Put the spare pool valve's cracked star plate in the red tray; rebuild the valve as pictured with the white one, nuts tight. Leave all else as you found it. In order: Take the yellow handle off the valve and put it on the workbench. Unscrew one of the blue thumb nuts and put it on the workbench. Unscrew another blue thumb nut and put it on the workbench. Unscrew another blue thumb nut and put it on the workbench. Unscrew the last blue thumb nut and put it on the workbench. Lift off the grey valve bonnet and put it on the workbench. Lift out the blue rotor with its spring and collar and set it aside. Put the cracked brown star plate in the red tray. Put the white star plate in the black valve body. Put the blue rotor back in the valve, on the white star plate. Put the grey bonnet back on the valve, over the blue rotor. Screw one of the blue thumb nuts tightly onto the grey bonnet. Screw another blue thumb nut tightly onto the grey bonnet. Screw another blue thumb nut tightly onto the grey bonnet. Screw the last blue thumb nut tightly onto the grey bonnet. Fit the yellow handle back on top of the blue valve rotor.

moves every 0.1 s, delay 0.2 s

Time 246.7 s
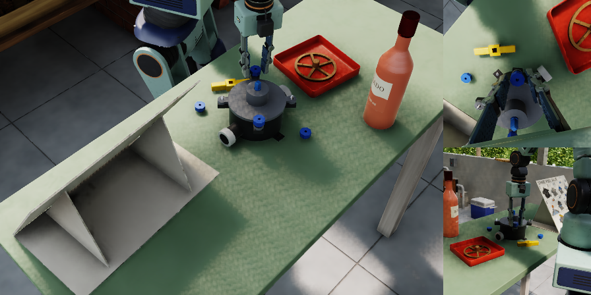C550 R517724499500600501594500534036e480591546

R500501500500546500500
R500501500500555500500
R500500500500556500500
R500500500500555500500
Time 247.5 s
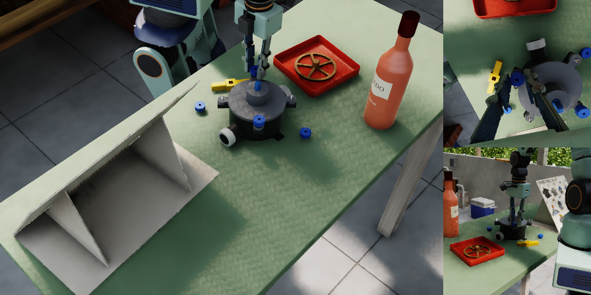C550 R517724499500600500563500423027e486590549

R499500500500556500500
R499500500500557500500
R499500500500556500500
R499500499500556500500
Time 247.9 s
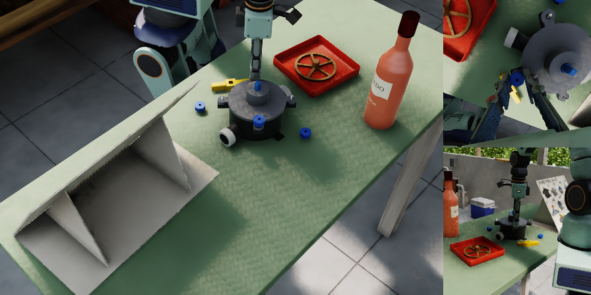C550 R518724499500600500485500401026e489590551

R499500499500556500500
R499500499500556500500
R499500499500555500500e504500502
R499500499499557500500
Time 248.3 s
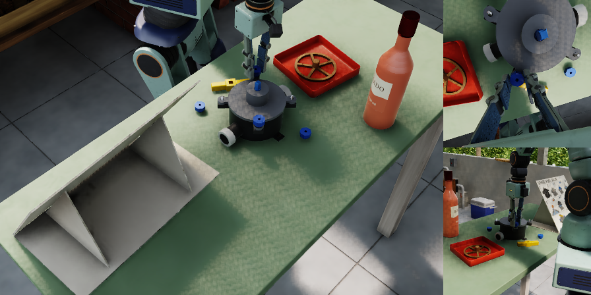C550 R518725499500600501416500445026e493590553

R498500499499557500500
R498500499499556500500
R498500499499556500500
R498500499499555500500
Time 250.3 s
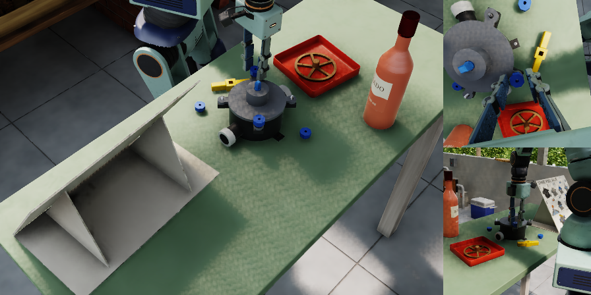C550 R517725499500600500429500570036e498591555

R500500500500443500500
R500500500500444500500
R500500500500445500500
R500500500500443501500
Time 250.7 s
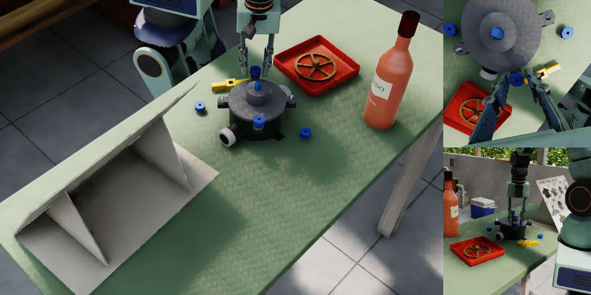C550 R517725499500600500400500493036e494590554

R500500500500444501500
R500500500500445500500
R500500500500445500500
R500500500500443500500
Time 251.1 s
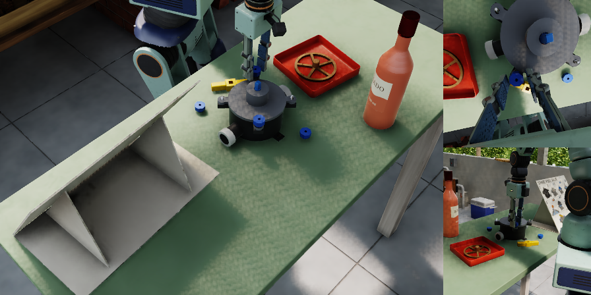C550 R517725499500600500438500421036e491590552

R500500500500444500500
R500500500500444500500
R500500500500445501500e490501494
R501500500500445501500
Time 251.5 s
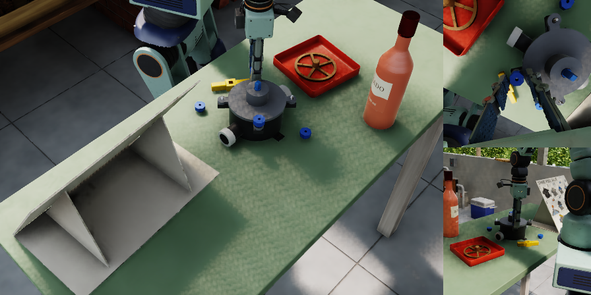C550 R517725499500600500517500401036e488590551

R500500500500444500500
R500500500500443500500
R500500500500445500500
R500500500500444500500
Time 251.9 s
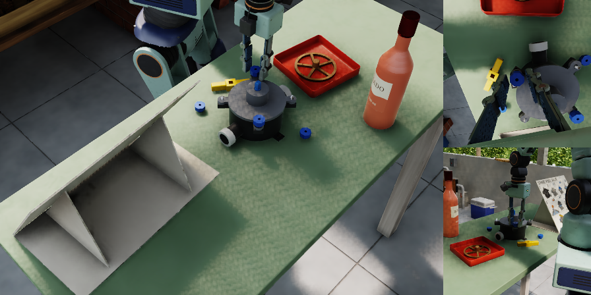C550 R517724499500600500585500447036e484591548

R500500500500448500500
R500500501500467500500
R500500500500488500500
R501500500500498500500
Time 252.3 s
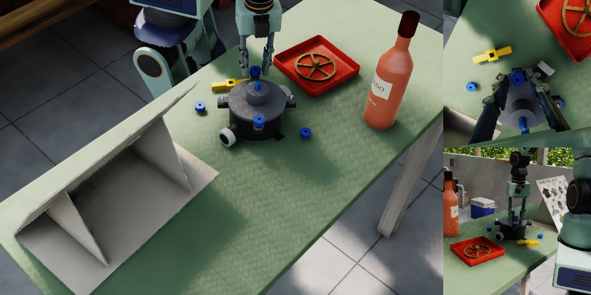C550 R517724499500600500597500524036e480591546

hold
R500500500500501500483
R500500500500504500500
R500500500500510500500
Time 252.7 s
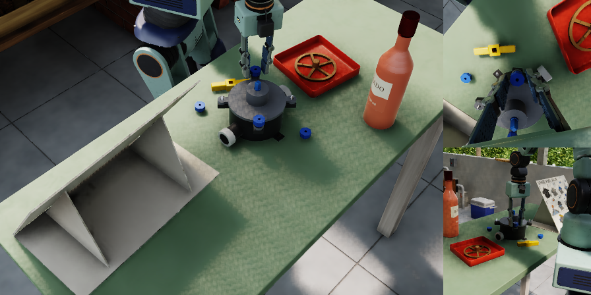C550 R517724499500600500594500534036e480591546

R500500500500528500500
R499500500500546500500
R499500500500554500500
R499500500500557500500
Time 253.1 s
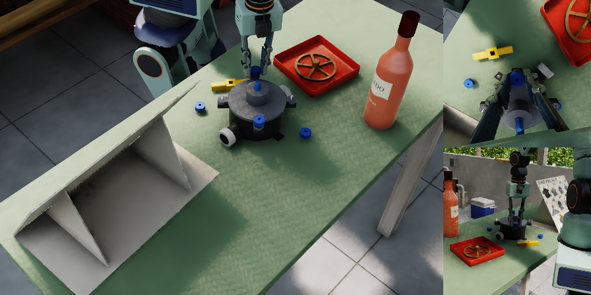C550 R517724499500600500599500514027e481591547

R499500500500556500490
R499500500500556499500
R499500500500557499500
R499500500500556500500
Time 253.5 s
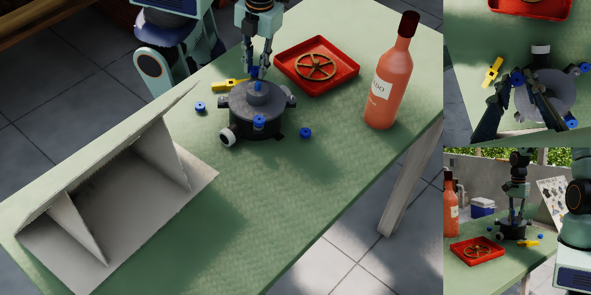C550 R518725499500600501578500438027e485591549

R499500500500556500500
R499500500500555500500
R499500500500555500500
R499501500499556500500
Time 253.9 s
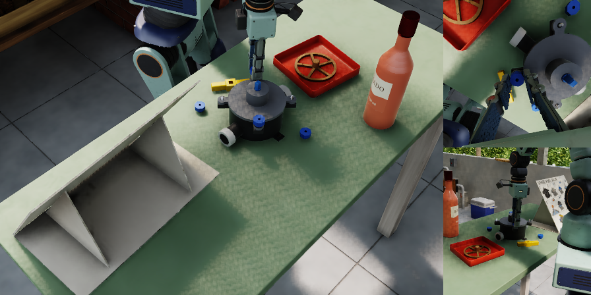C550 R518725499500600501505501400026e488590550

R499501500499556500500
R499501500499557500500
R499501499499556500500
R499501499499556500500
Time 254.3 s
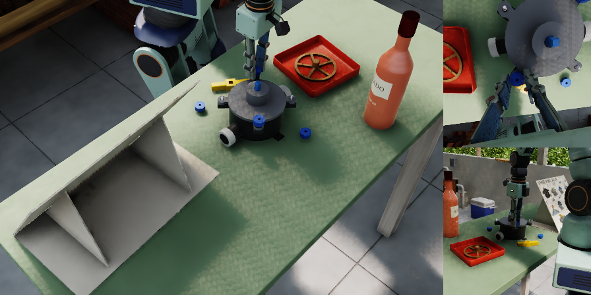C550 R518725499500600501430501429026e492590552

R498501499499557500500
R498501499499556500500e505500503
R498501499499556500500
R498501499499556500500
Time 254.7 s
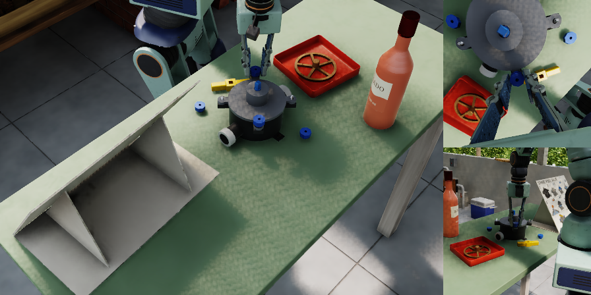C550 R518725499500600501400500505026e495591554

R498501499499555500500
R498501499499556500500
R498501499499557500500
R498501499499556500500
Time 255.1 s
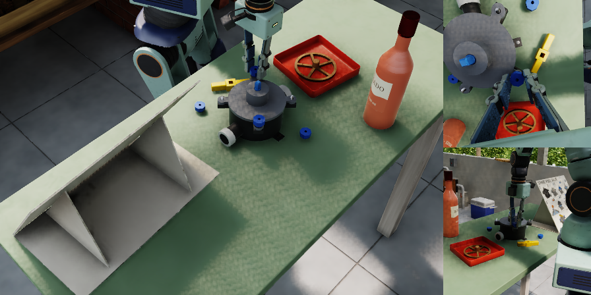C550 R518725499501600501436500577026e498591555

R498501499499556501500
R498501499499551501510
R498500499499530501500
R498500499499502501500
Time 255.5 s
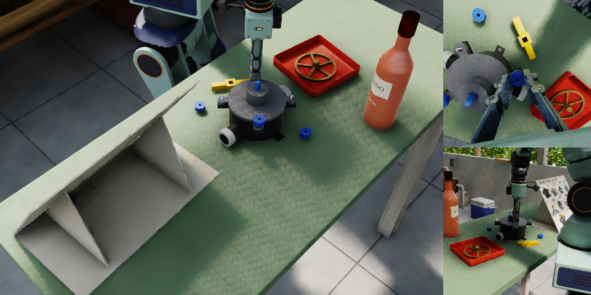C550 R518725499501600501514499599026e503591557

R498500500500474501500
R498499500500454501500
R500499499500445500500
R501500500500444500500
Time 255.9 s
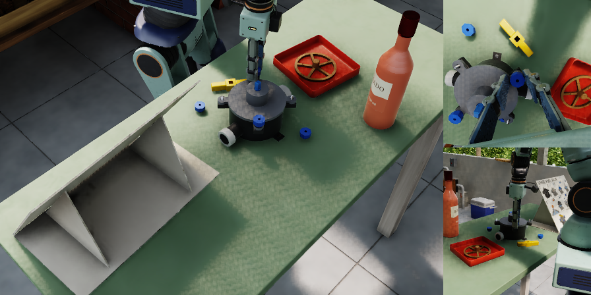C550 R517725499500600501524499597036e504592558

R500500500500444500500
R500500501500444500500
R500500500500444500500
R500500500500444501500
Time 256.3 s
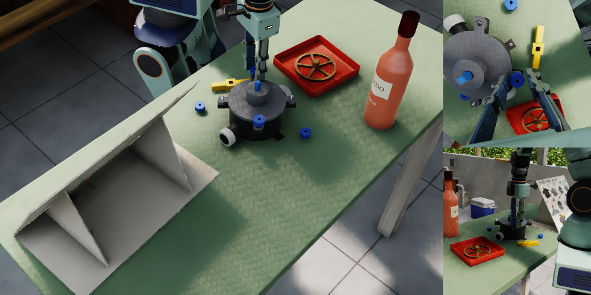C550 R517725499500600500444500583037e499591556

R501500500500445501500
R501500500500444500500
R500500500501444500500
R500501500501444500500
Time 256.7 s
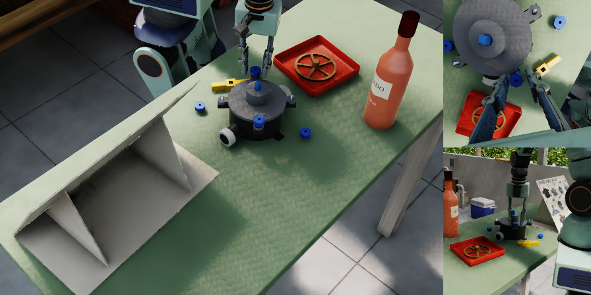C550 R517725499500600500401500515037e495590554

R500501500500443500500
R500500500500445500500
R500499500500445500500
R500500500500444500500
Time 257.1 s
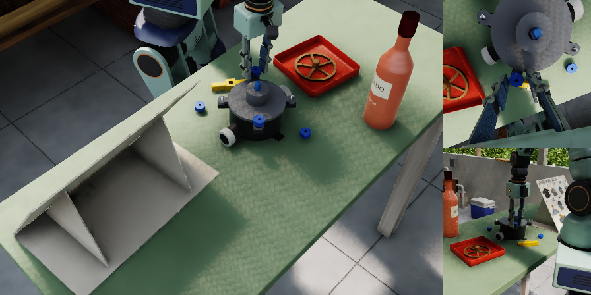C550 R517725499500600501423501436037e492590552

R500500500500444500500
R500500500500445500500
R501500500500444500500
R500500500500445500500
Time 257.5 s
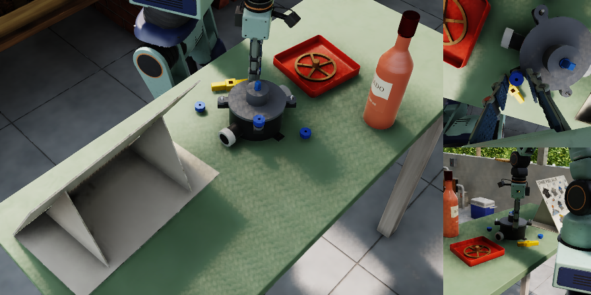C550 R517725499500600501495501400037e489590551

R500500500499444500500e489501495
R500500500499445500500
R500500500500445500500
R500500501500443500500
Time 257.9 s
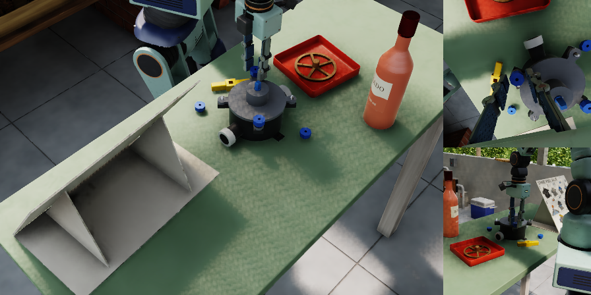C550 R517725499500600500572500430037e485590549

R500500500500444500500
R500500500500448500500
R500500500500468500500
R500500500500489500500
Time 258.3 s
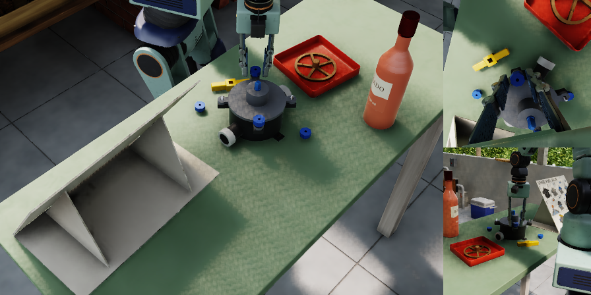C550 R517725499500600500600500506037e481591547

hold
hold
R500500500500502500481
R500500500500507500500
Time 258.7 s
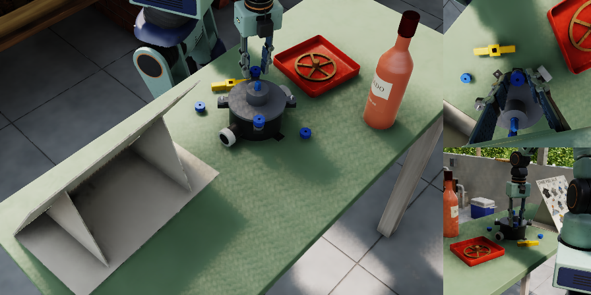C550 R517725499500600500594500534037e480591546

R500500500500526500500
R500500500500545500500
R499500500500553500500
R499500500500554500500
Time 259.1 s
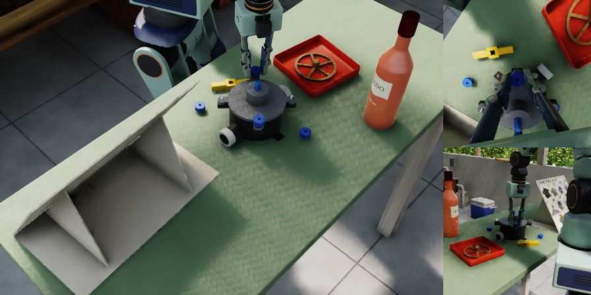C550 R517725499500600501598500518028e480591546

R499500500500555500500
R499500500500555500500
R499500500500555500500
R499500500500554500500
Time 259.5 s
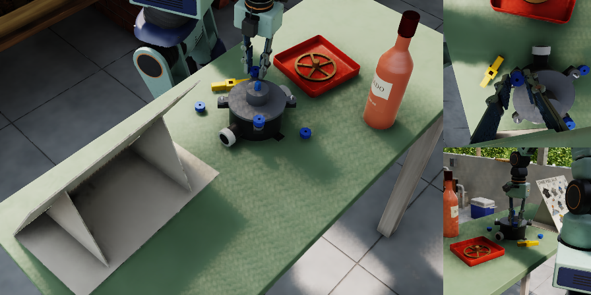C550 R517725499500600500581500441027e484590549

R499500500500554500500
R499501500500554499500
R499501500500554499500
R499501500500555500500
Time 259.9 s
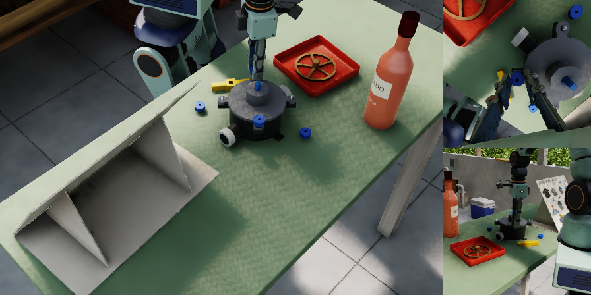C550 R518725499500600500512500401026e488590550

R499501500500555500500
R499501499500556499500
R499501499500555499500
R499501499499554500500
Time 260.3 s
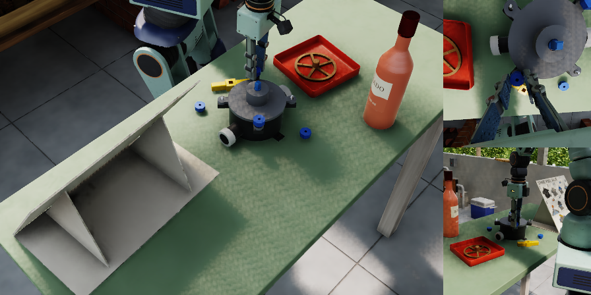C550 R518725499500600501436500423026e492590552

R499501499499555500500e504500503
R498501499499556499500
R498501499499556499500
R498501499499555500500
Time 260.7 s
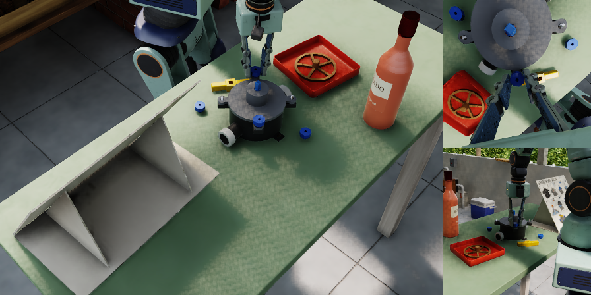C550 R518725499500600501400500493026e495591553

R498501499499555500500
R498501499499555500500
R498501499499555500500
R498501499499554500500
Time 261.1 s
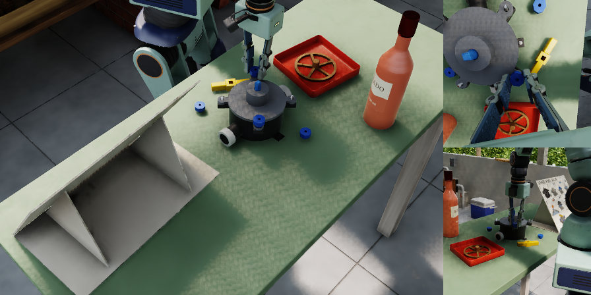C550 R518725499500600501428499569026e498591555

R498501499499545500500
R498501499499537500500
R498501499499533501500
R498501499499533501500
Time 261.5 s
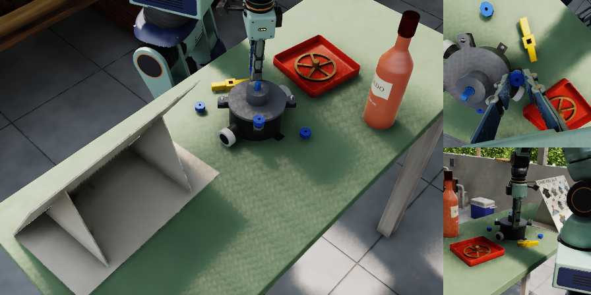C550 R518725499501600502496498600026e502592556

R497501500499533501500
R497500500499532501500
R497500500499532501500
R497500500499532501500
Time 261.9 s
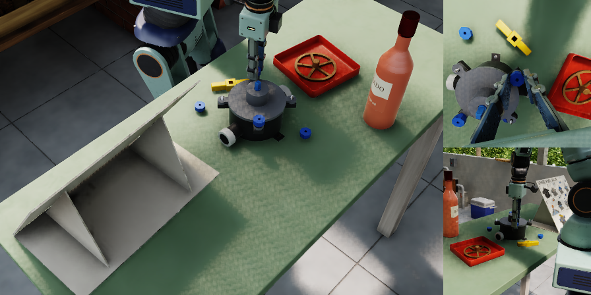C550 R518725499501600501544498590026e505592558

R497500500499532501500e506501503
R497500500499533501500
R497500500499533501500
R497500500499532501500e516505507
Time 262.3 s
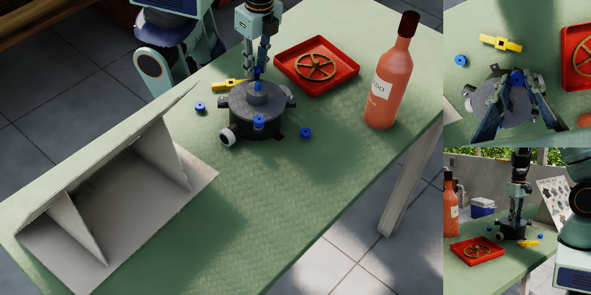C550 R518725499501600501580498560026e507593559

R497500500499520501500
R500500500500493500500e495499498
hold
hold
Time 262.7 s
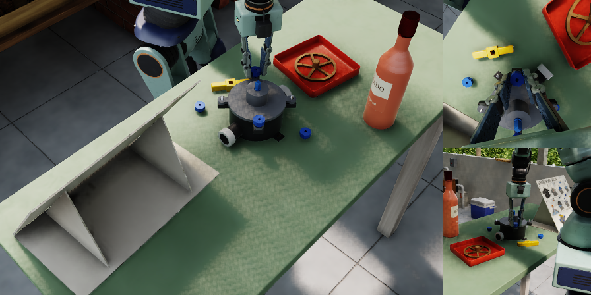C550 R518725499501600500597498525026e512594561

hold
hold
R499500500500498501512
R500499500
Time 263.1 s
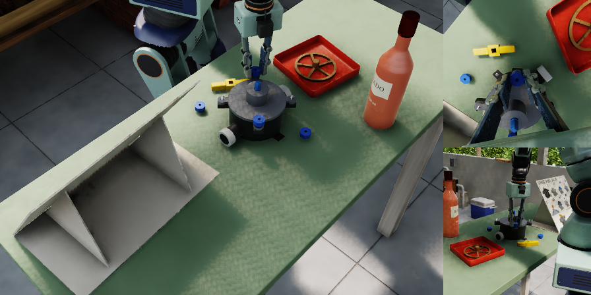C550 R518725499501600501594498534026e510593560

R500494500499498501500
R499486500499497501500
R498477498499490501500
R497468496499480501500
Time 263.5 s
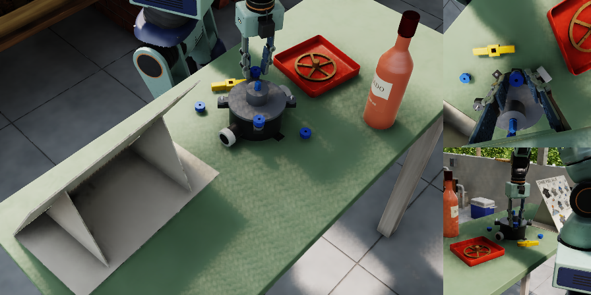C550 R519725500501600501594499535038e510593561

R504467495500467500500
R511478489501457501500
R515485483500453502500
R516489482500452501500
